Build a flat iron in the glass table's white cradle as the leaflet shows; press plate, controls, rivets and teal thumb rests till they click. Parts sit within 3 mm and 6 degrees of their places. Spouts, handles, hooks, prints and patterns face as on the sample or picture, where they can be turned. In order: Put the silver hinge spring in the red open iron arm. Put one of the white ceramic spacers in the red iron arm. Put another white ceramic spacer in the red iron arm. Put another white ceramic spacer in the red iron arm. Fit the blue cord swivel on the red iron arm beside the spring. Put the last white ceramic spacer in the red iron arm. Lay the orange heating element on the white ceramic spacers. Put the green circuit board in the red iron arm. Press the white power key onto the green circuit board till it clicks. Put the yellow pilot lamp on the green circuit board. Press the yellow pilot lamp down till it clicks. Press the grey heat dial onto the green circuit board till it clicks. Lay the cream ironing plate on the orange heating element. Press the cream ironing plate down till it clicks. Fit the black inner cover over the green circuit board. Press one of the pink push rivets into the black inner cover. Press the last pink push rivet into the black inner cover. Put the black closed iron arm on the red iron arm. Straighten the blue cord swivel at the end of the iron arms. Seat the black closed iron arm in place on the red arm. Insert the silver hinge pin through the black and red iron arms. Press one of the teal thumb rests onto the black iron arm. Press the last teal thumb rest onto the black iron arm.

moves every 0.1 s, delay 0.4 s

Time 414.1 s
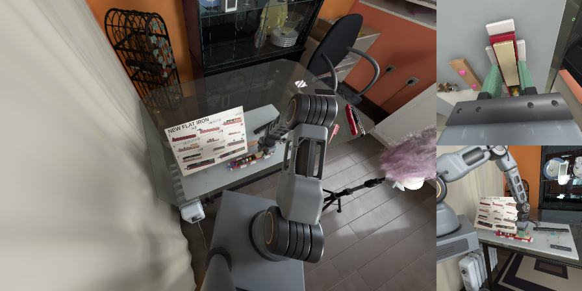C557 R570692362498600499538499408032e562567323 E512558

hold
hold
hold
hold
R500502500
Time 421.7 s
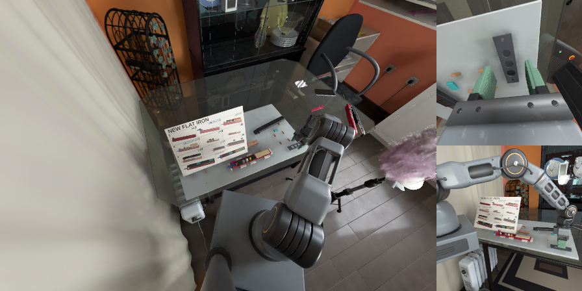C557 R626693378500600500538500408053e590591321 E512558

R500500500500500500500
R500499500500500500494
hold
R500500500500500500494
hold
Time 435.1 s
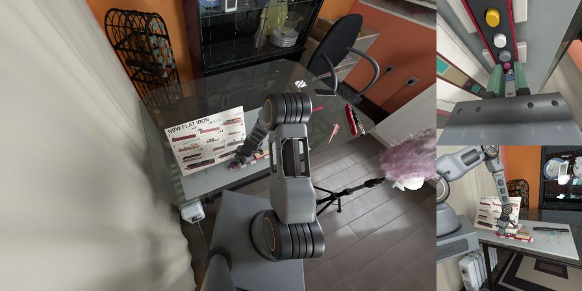C557 R532693346475596490538500408018e545565323 E512558

R500494500
R500487500500501500500
R502480500499506501500
R505477500498514501500
R512480500495526501500
R519485501491536502500
R524490503488541503500
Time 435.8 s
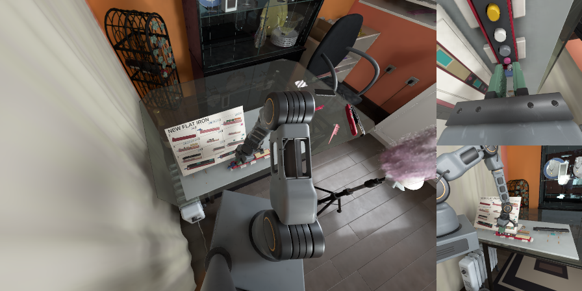C557 R532690346475596490537500407015e545563321 E512558

R526493506487543504500
R525497510487542504500
R524498513487542504500
R523499514486543505500
R523499515486542506500
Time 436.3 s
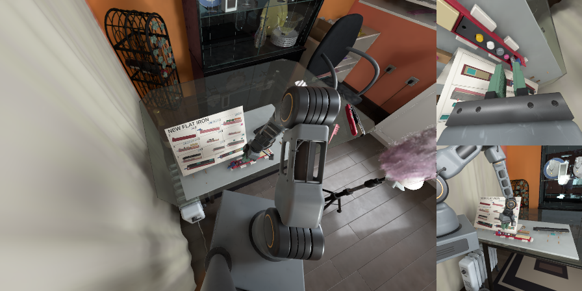C557 R541681347466594494479486403015e553556316 E512558

R524499515485542506500
R523499515485541507500
R520499513484540508500
R517500512483538509500
R513500513483537510500
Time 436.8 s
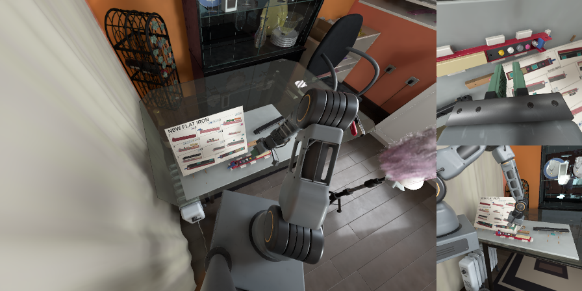C557 R554680354455589502421461454015e565559317 E512558

R510500513483536511500
R507500516483533511500
R505502519482532511500
R502503520482529512500
R500503520482528512500
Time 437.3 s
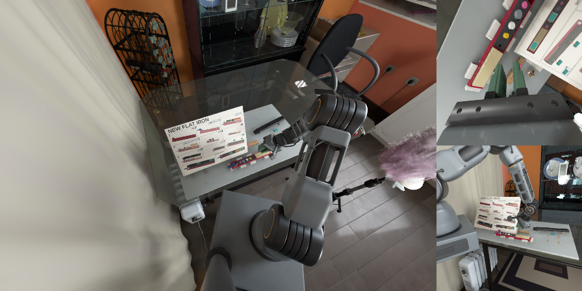C557 R563680361445583511422445530015e573564317 E512558

R498503519481527512500
R496503517481526513500
R493504514481524513500
R490505511480522513500
R488507509479521513500
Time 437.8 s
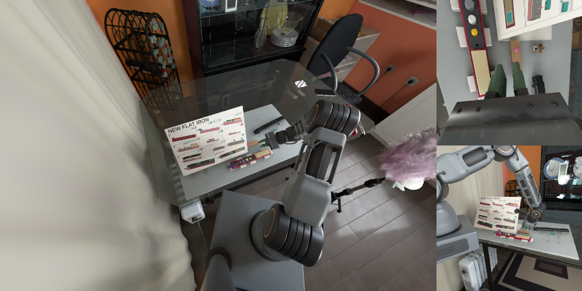C557 R565681372436575518467452582015e577571320 E512558

R486508508480518513500
R486507506485513510500
R487507505489508507500
R489507503
R489507502498501501500
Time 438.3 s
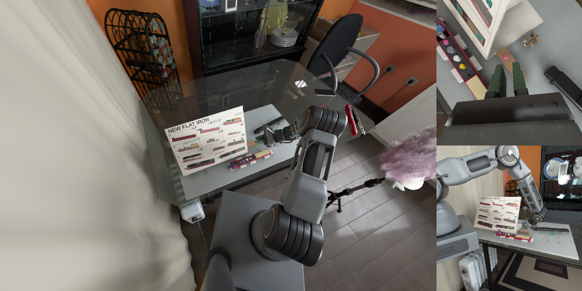C557 R560684378428566521515485598015e577580324 E512558

R490506502
R491505501
R495503500
hold
hold
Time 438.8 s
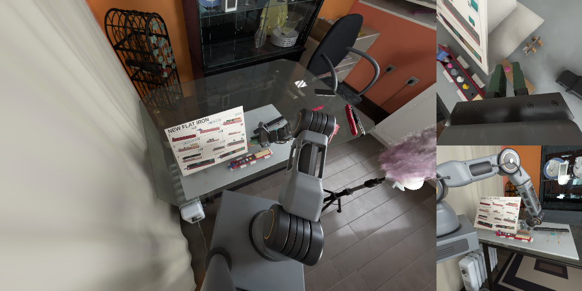C557 R553688381424562519525501597015e575586327 E512558

R496503498
R491505496501500500500
R491506497
R493506500
R496505501
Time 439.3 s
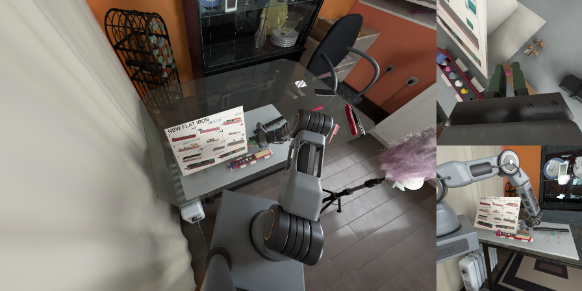C557 R552689381424562520526501597015e574587328 E512558

R497504501
hold
R499501500
R500500500500500500485
hold
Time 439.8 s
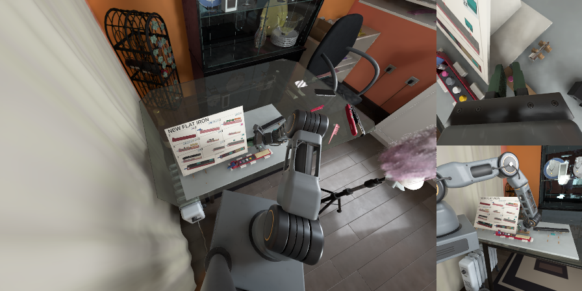C557 R548692380424562520526500597015e572588329 E512558

hold
hold
hold
hold
R500496500
R500493500
